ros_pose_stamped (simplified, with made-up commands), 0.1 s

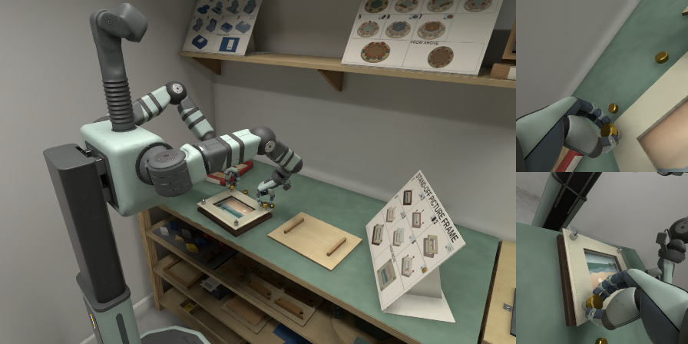R 521 -107 930, 0 0 -100, -57 82 0, 20, tips 12 22 104, 20 54 105, 5 54 106, -9 36 48. L 522 107 931, 0 1 -100, -99 -10 0, 19, tips 13 -23 104, 19 -54 105, 5 -55 105, -9 -36 47. Base. Camera -276 -909 1617, 62 65 -43, 72 -69 -1
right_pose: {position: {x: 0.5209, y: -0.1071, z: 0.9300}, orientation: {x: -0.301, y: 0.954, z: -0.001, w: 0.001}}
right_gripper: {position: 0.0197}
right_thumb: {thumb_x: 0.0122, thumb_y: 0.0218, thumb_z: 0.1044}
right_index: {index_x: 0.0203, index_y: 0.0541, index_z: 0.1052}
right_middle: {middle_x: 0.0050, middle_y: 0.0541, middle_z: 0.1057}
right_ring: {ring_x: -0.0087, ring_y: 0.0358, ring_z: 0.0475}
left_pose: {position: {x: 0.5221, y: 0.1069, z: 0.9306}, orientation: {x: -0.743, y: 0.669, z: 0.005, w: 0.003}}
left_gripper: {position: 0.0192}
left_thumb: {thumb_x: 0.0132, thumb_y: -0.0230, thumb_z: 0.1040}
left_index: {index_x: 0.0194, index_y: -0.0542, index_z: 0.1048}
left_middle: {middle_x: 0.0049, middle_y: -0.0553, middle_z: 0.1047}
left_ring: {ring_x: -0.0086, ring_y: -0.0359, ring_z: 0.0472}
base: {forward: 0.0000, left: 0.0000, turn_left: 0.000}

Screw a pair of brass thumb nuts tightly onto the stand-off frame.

right_pose: {position: {x: 0.5200, y: -0.1062, z: 0.9312}, orientation: {x: -0.087, y: 0.996, z: 0.002, w: 0.002}}
right_gripper: {position: 0.0046}
right_thumb: {thumb_x: 0.0141, thumb_y: 0.0339, thumb_z: 0.1014}
right_index: {index_x: 0.0192, index_y: 0.0496, index_z: 0.1042}
right_middle: {middle_x: 0.0049, middle_y: 0.0485, middle_z: 0.1034}
right_ring: {ring_x: -0.0087, ring_y: 0.0360, ring_z: 0.0477}
left_pose: {position: {x: 0.5240, y: 0.1082, z: 0.9300}, orientation: {x: -0.577, y: 0.816, z: 0.003, w: 0.003}}
left_gripper: {position: 0.0039}
left_thumb: {thumb_x: 0.0138, thumb_y: -0.0395, thumb_z: 0.0988}
left_index: {index_x: 0.0187, index_y: -0.0493, index_z: 0.1033}
left_middle: {middle_x: 0.0050, middle_y: -0.0493, middle_z: 0.1028}
left_ring: {ring_x: -0.0086, ring_y: -0.0353, ring_z: 0.0474}
base: {forward: 0.0001, left: 0.0001, turn_left: 0.000}
